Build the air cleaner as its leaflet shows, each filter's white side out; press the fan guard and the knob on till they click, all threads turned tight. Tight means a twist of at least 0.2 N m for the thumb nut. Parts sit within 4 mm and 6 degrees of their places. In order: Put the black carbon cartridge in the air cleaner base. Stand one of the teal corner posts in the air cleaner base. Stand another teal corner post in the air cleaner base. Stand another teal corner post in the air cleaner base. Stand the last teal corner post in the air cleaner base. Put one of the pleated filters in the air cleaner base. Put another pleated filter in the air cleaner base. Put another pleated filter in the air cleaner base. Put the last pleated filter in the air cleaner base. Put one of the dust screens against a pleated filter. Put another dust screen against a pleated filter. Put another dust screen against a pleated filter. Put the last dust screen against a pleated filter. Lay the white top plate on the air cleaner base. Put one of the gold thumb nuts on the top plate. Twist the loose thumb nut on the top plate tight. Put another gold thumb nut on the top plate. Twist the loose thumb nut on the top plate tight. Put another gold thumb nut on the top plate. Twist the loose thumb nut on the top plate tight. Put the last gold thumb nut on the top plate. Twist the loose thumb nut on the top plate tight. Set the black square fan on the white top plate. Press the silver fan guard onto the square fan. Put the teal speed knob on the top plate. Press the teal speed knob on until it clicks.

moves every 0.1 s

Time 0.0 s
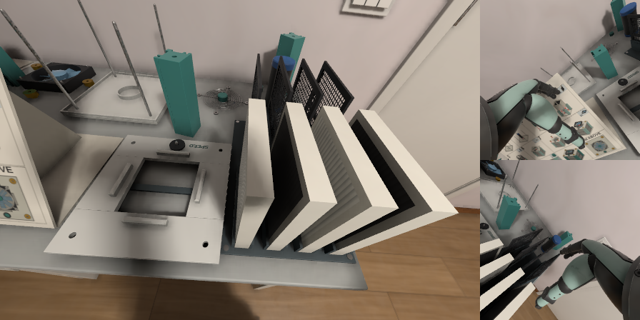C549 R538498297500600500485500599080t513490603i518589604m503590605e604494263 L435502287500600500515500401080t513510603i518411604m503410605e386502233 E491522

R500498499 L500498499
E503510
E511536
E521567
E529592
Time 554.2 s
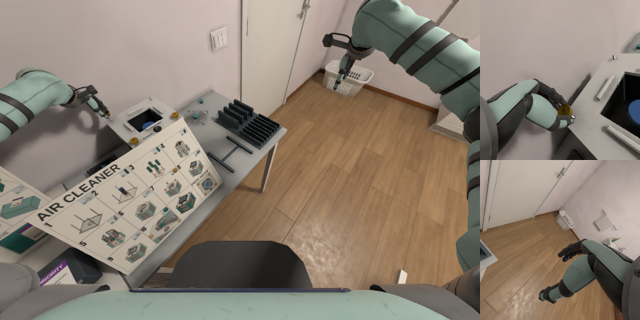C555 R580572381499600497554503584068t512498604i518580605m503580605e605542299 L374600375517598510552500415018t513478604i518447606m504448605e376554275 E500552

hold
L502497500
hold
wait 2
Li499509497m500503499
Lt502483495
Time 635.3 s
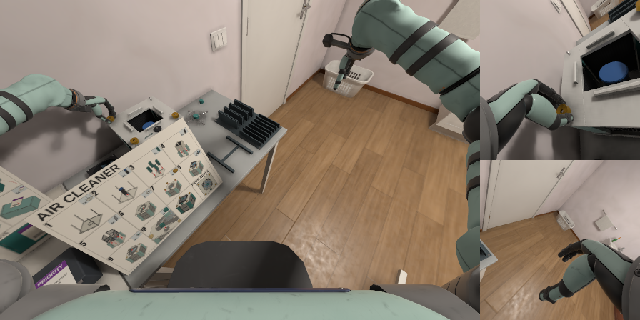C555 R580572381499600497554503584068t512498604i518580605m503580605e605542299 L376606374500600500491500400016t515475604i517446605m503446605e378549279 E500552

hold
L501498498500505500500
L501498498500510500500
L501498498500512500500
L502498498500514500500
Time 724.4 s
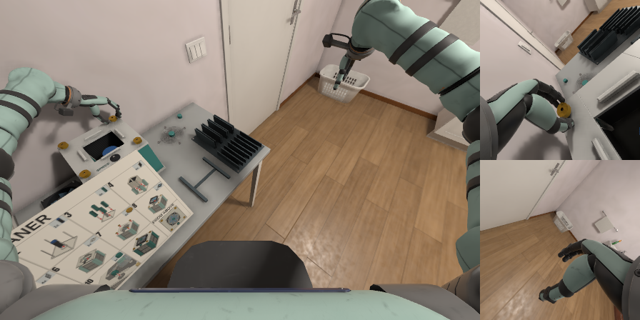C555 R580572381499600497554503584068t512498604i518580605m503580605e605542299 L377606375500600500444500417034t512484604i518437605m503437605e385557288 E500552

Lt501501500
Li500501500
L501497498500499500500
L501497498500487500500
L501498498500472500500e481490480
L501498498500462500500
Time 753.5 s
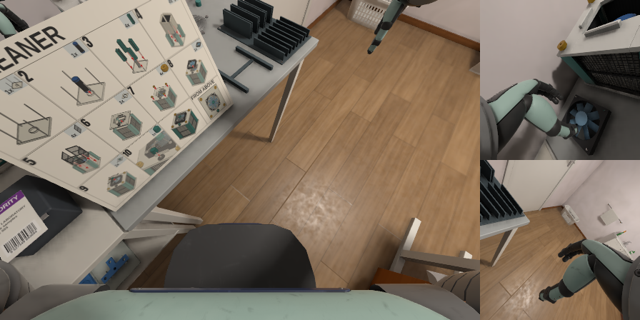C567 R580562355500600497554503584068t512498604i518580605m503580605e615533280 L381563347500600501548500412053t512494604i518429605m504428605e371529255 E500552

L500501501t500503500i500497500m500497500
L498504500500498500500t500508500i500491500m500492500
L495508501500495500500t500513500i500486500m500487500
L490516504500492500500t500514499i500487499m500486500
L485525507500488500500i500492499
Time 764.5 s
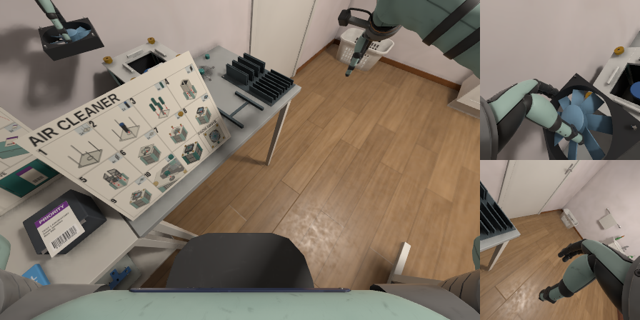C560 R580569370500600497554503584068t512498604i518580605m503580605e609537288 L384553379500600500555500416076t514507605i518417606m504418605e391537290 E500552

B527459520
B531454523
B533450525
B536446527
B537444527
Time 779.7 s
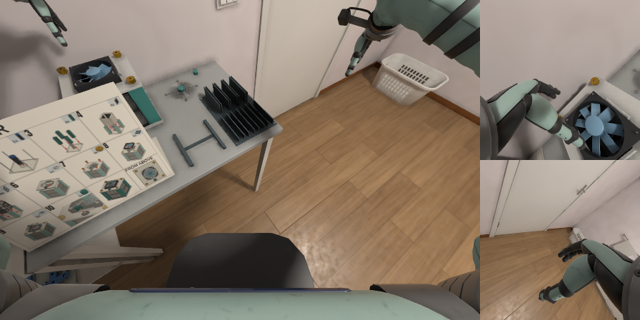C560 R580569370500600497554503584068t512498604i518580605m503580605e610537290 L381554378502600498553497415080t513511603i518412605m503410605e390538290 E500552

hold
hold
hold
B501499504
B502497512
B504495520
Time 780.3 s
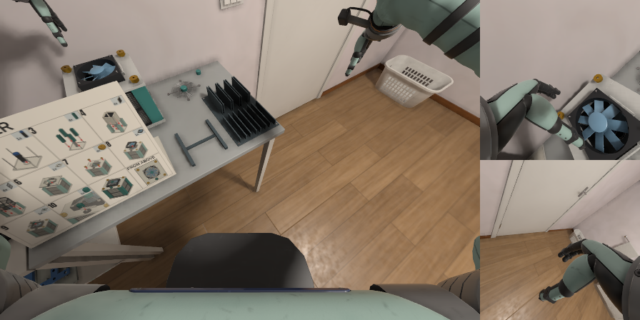C560 R580569370500600497554503584068t512498604i518580605m503580605e611537289 L381554378502600499553498415080t513511603i518412605m503410605e391538291 E500552

B506493528
B507492536
B508490544
B510488550
L500498498 B511487556
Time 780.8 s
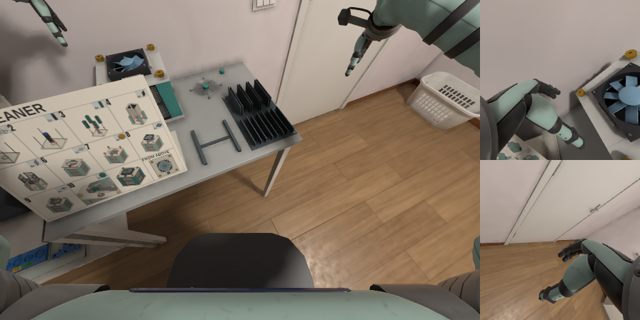C560 R580569370500600497554503584068t512498604i518580605m503580605e611537287 L381554378502600499553498415080t513511603i518412605m503410605e391538292 E500552

B512486563
B514484568
B515483572
B515483575
B516482578
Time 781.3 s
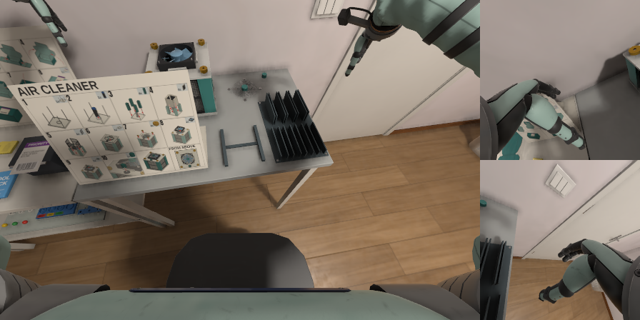C560 R580569370499600497554503584068t512498604i518580605m503580605e611537286 L380554378502600498553498415080t513511603i518412605m503410605e392538292 E500552

B516482580
B516482581
B516482581
B517482580
B516482578
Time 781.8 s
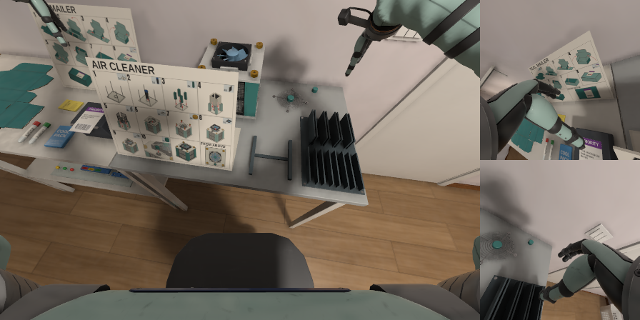C560 R580569370500600497554503584068t512498604i518580605m503580605e611537286 L380554378502600499553498415080t513511603i518412605m503410605e392538292 E500552

B515482577
B515483573
B514484568
B512486563
B511487558
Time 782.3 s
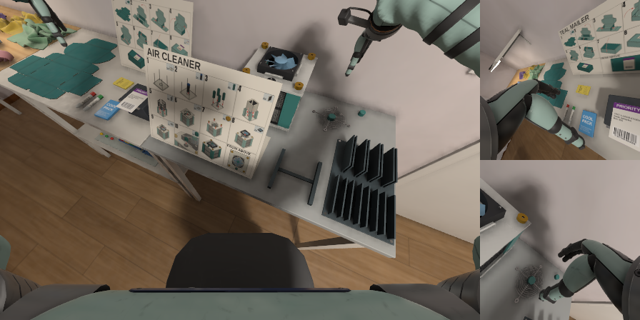C560 R580569370499600497554503584068t512498604i518580605m503580605e611537287 L380554378502600498553498415080t513511603i518412605m503410605e391538291 E500552

B511488552
B509489545
B507491537
B506493529
B504495522
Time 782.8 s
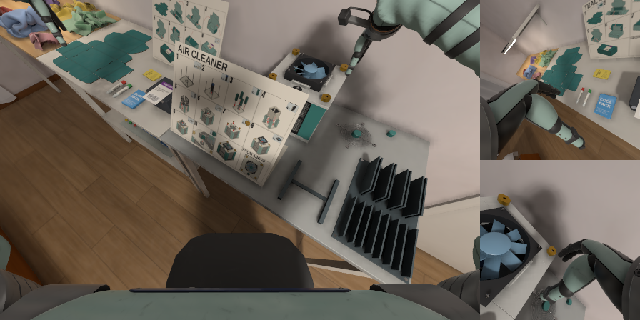C560 R580569369500600497554503584068t512498604i518580605m503580605e610537290 L380554378502600499553498415080t513511603i518412605m503410605e390538289 E500552

B502497514
hold
hold
hold
hold
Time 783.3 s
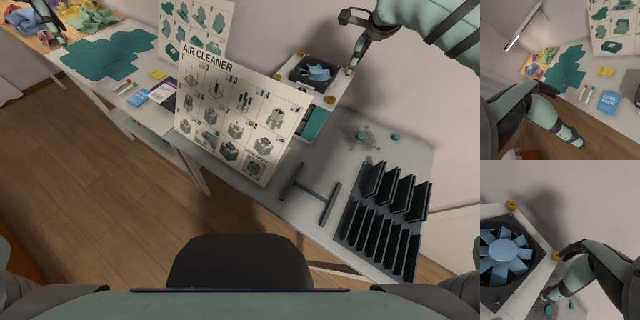C560 R580569370500600497554503584068t512498604i518580605m503580605e610537290 L380554378502600499553498415080t513511603i518412605m503410605e390538290 E500552

hold
R504502497500501500500t501508500i500494500m500494500
R509506493500503500500t501512500i500489500m500489500
R518512488501507500500t500507501i500497500m500498500
R526518484501509500500t501517499i500490500m500495499
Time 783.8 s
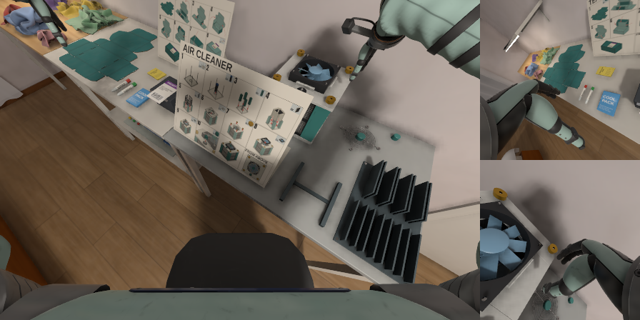C560 R586573366500600498560502580052t513508605i518572605m503573605e613538287 L381554378502600498553497415080t513511603i518412605m503410605e391538290 E500552

R533524480501511500500t500503500i500496500m500496500
R538527478501514500500t500509499i500493500m500495500
R539529477500514500500t499496500i500501500
R538529477500514500500i500501500
R535531479501513499500
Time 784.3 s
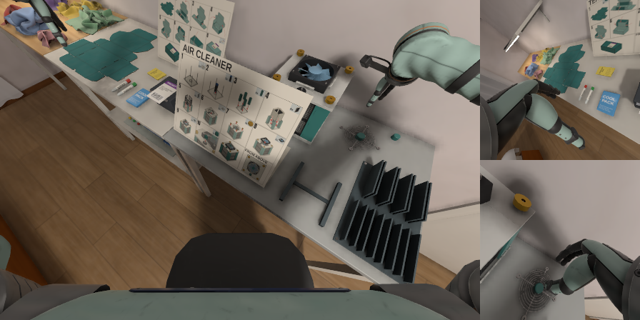C560 R606590355499600499578501563043t513512604i518568605m503568605e623540275 L380554378502600498553498415080t513511603i518412605m503410605e390538290 E500552

R531534481501511499500
R524538485500508500500
R515541490500506500500
R507541495
R502537498
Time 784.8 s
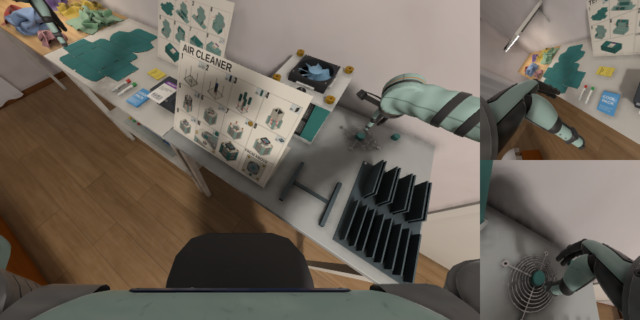C560 R615612350500600500585500553044t512511604i518568605m503568605e625547270 L380554379502600498553498415080t513511603i518412605m503410605e390538290 E500552

R500527499
R500515498
R500505498
hold
R500499499
hold
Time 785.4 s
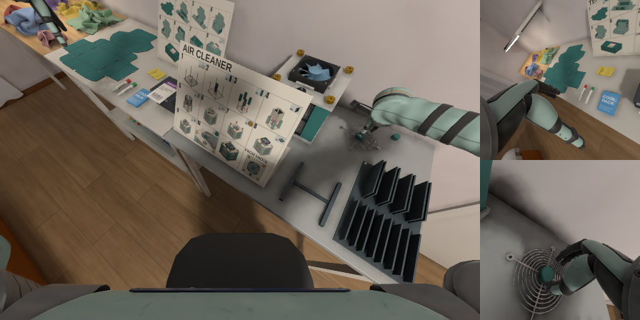C560 R615619350500600500585500553044t512511604i518568605m503568605e625552271 L380554378502600499553498415080t513511603i518412605m503410605e390538290 E500552

hold
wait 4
R499498500
R499498501
hold
hold
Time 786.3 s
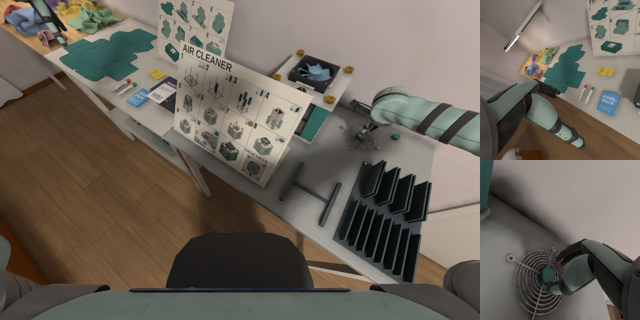C560 R615619350500600500585500553044t512511604i518568605m503568605e625552271 L380554378502600498553498415080t513511603i518412605m503410605e390538290 E500552

hold
R499502499
R499505498
R498508498
R498510499
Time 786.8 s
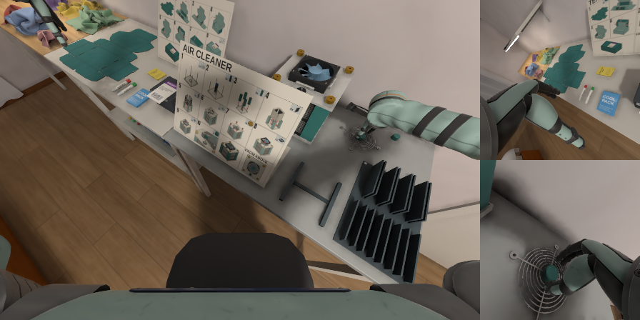C560 R614622350500600500585500553044t512511604i518568605m503568605e624553272 L380554378502600498553498415080t513511603i518412605m503410605e390538290 E500552

R499509499
R500506499
R500502499
hold
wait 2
Rt500505500i500495500m500495500
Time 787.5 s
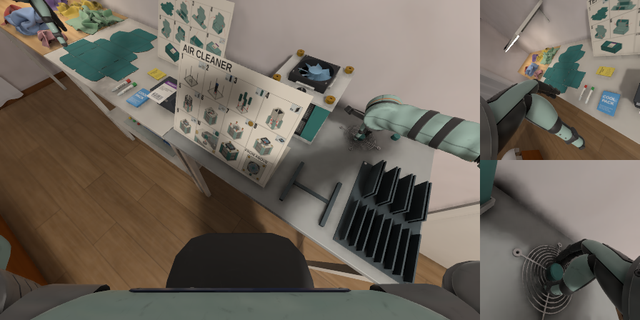C560 R614624350500600500585500553044t512511604i518568605m503568605e624555272 L380554379502600498553498415080t513511603i518412605m503410605e391538290 E500552

hold
Rt500505500i500495500m500495500
Rt500504500i500495500m500495500
Rt500504500i500494500m500495500
Ri500494500m500495500
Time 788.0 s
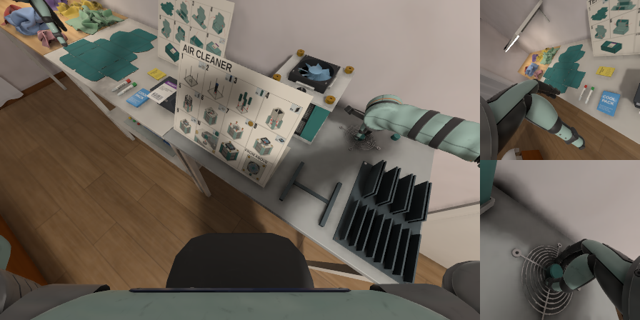C560 R615624350500600500585500553031t513518604i518563606m503560605e624555272 L380554379502600498553498415080t513511603i518412605m503410605e390538290 E500552

Rt500504500i500494500m500495500
Rt500504500i500493500m500495500
Rt500499500i500493500m500501500
Ri500492499
Ri500491499
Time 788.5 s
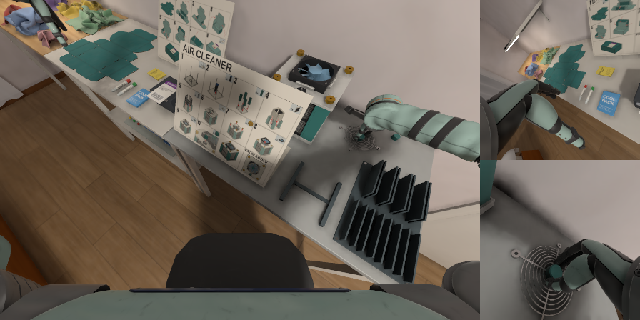C560 R615624350500600500585500553027t512517605i518556606m503558605e624555272 L380554379502600499553498415080t513511603i518412605m503410605e391538290 E500552

Rt501506499i500496498m500497499
Rt501514498i499494498m500495499
Rt502520495i499490496m500494498
Ri499489497
Rm500495498
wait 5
R501497499
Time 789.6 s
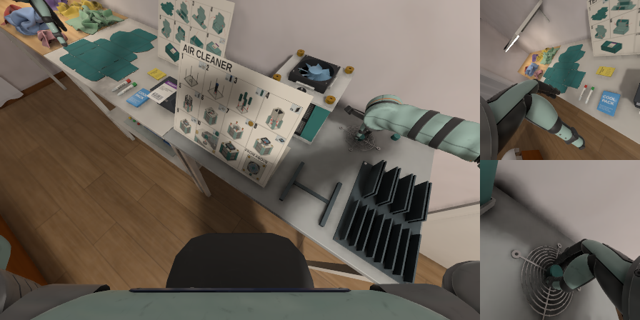C560 R614624350500600500585500553023t513520604i518554606m503556605e624555272 L381554379502600499553498415080t513511603i518412605m503410605e391538290 E500552

R501489499
R500478499
R499463499
R499451499
R500445499e502474498
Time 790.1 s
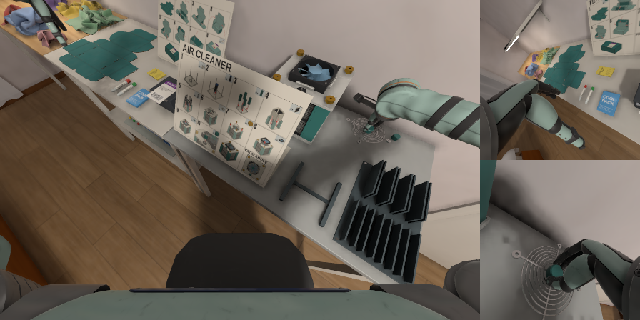C560 R614610350500600500585500553023t513520604i518555606m503556605e625548270 L380554378502600498553498415080t513511603i518412605m503410605e390538290 E500552

R500444499t500516495m501494498e500473500
R498445500e499479501
R494448502499498500500e497484504
R484453508499492500500
R474457513500487500500
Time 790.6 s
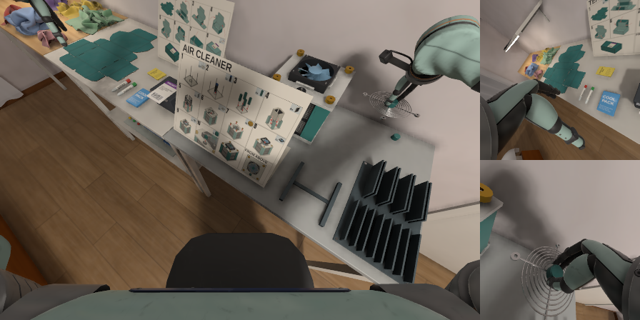C560 R611582352500600500582500558023t512520604i518554606m503556605e625536270 L380554379502600499553498415080t513511603i518412605m503410605e390538290 E500552

R466462516500485500500
R463466518500483500500
R462471518500482500500
R461476518500481500500t502517496
R461481519501481500500
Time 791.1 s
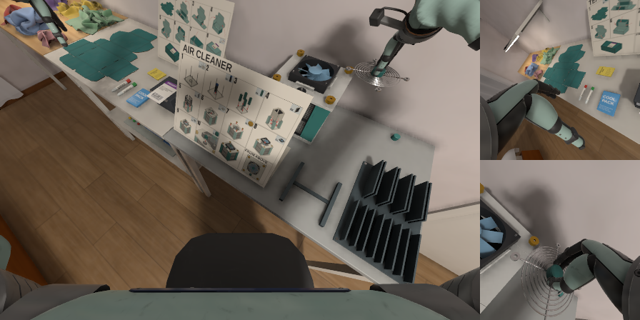C560 R591565362501600499558500581023t512520604i518554606m503556605e618534281 L380554378502600498553498415080t513511603i518412605m503410605e391538290 E500552

R461485519501482501500
R461490518500482501500
R461494519501481500500
R462500519501481500500
R463505518501482500500
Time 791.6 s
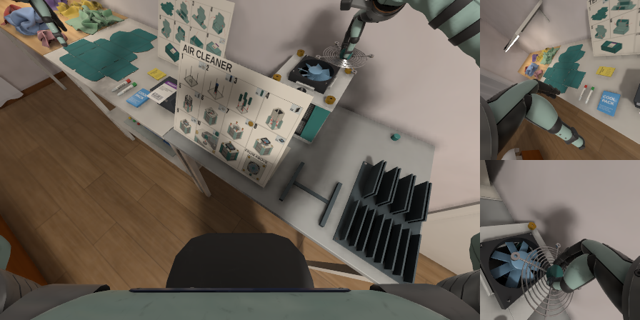C560 R569561373500600499526501596023t512520604i518554606m503556605e607537293 L380554378502600498553498415080t513511603i518412605m503410605e391538290 E500552

R469511514501485500500
R477515510501489501500
R488514505500494501500
R497510501
Rt503517496
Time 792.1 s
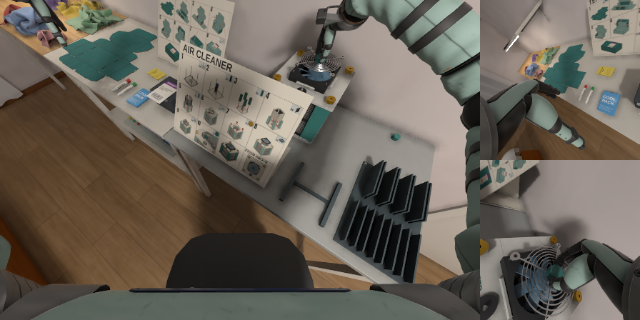C560 R559568378500600499509501600023t512520604i518554606m503556605e601542297 L380554378502600498553498415080t513511603i518412605m503410605e391538290 E500552

R501500498501500500500
hold
hold
Rt503517496
Ri500491498
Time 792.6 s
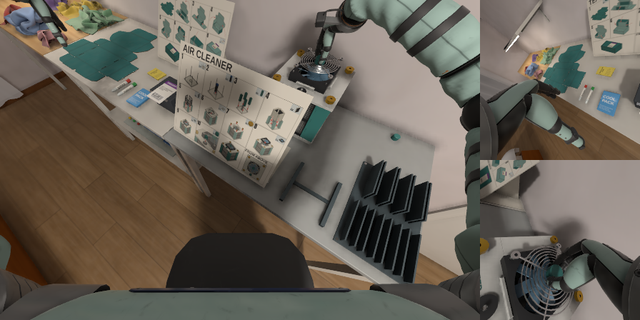C560 R559568378500600500509500600023t513520604i518554606m503556605e601542297 L380554378502600498553498415080t513511603i518412605m503410605e391538290 E500552

hold
Ri499491497
Rt501516496i499490497
hold
hold
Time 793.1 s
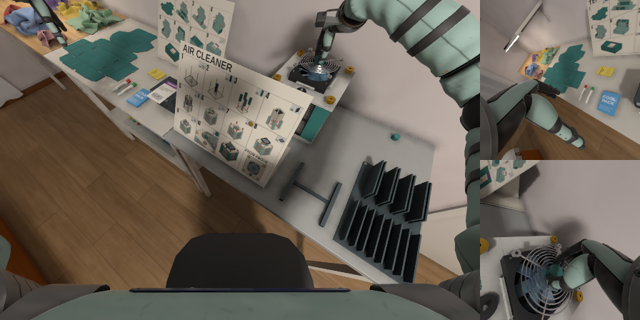C560 R559568378500600500509500600023t514520605i518555606m503556605e601542297 L380554378502600498553498415080t513511603i518412605m503410605e391538290 E500552

hold
hold
R500500498500500501500
R500502497501499501500
R500504497501499501500
R500504497501499502500
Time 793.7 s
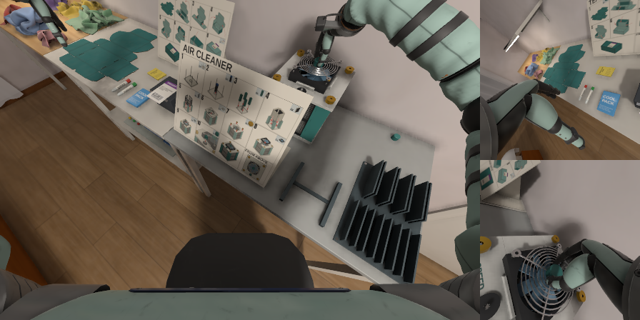C560 R559570378499600501508499600023t514520605i518555606m503556605e602543297 L380554378502600498553498415080t513511603i518412605m503410605e391538290 E500552

hold
R501499498
hold
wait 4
R500500499
R500501499
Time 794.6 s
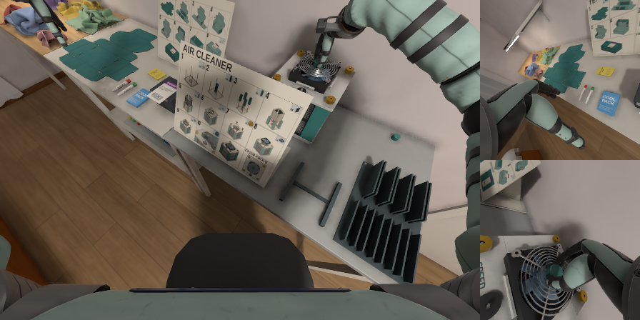C560 R559571378498600501508499600023t514520605i518555606m503556605e603544296 L380554378502600498553498415080t513511603i518412605m503410605e390538290 E500552

R500503499
R500504498
R500502498
R501500499
hold
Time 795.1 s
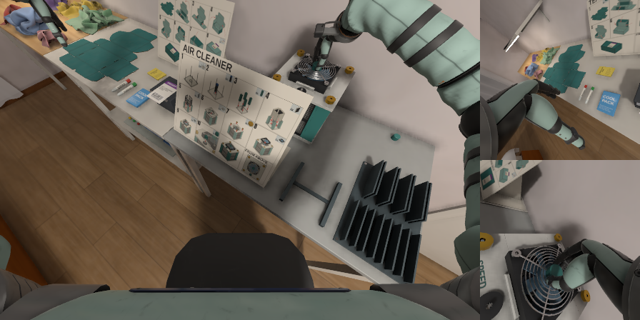C560 R558573378498600501508499600023t514520605i518555606m503556605e603545296 L380554378502600498553498415080t513511603i518412605m503410605e390538290 E500552

R500499498
hold
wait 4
R500499499
R500501499
R501503499
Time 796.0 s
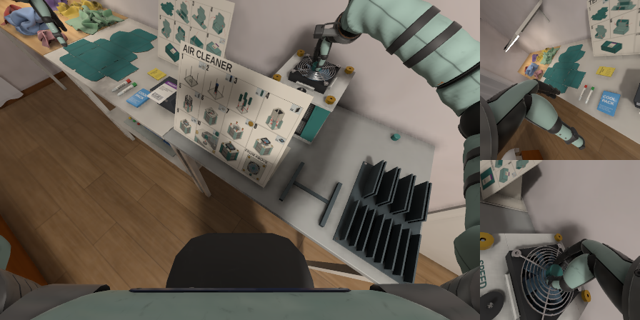C560 R558573378498600502508499600023t514520604i518555606m503556605e603545296 L380554378502600499553498415080t513511603i518412605m503410605e391538290 E500552

R501506499
R501509499
R501511499t501512497
R501512499t500512497
R501512499
Ri500494499
hold
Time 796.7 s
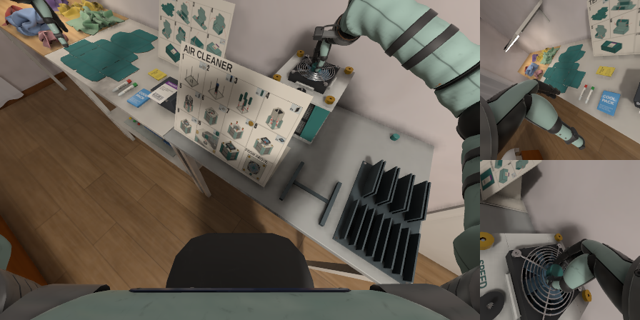C560 R559574379497600502508498600023t514520604i518555606m503556605e603546297 L381554379502600499553498415080t513511603i518412605m503410605e391538291 E500552

R501509499t499507499
R501506499
R501502499
R500498499
R500496498t500508499
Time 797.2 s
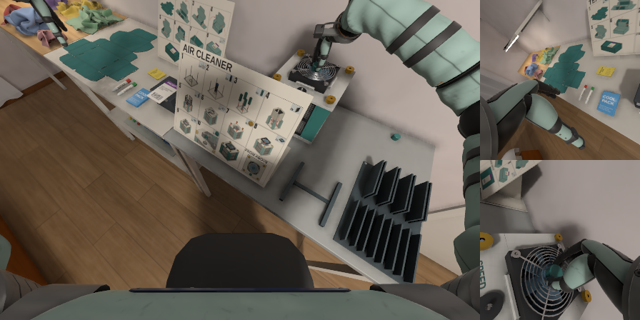C560 R558573378498600501508499600024t513519605i519554606m504555605e603545296 L381554379502600498553497415080t513511603i518412605m503410605e391538290 E500552

R501494498
hold
Rt500510498
R500498498i500496499m500496498
hold
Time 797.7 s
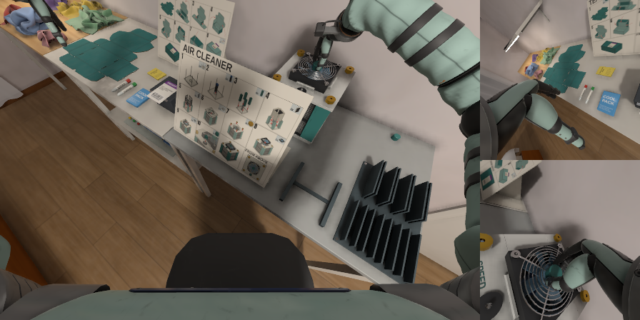C560 R559572378498600501508499600024t513518605i519554606m504555605e603545296 L380554378502600499553498415080t513511603i518412605m503410605e390538290 E500552

hold
hold
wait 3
R500499498
R500500498
R501501499
